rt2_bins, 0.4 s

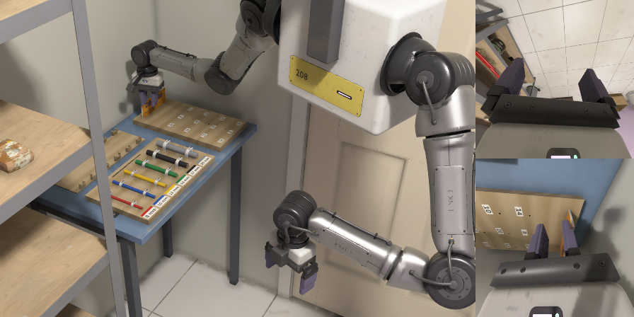R 31 -788 897, 0 0 -100, 57 -82 0, 26. L 275 111 933, 0 0 -100, 0 100 0, 94. Base. Camera 1010 742 1903, -55 -61 -57, -75 66 2

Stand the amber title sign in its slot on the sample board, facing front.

0 121 104 128 128 129 84 184 128 128 128 128 128 128 0 128 128 128
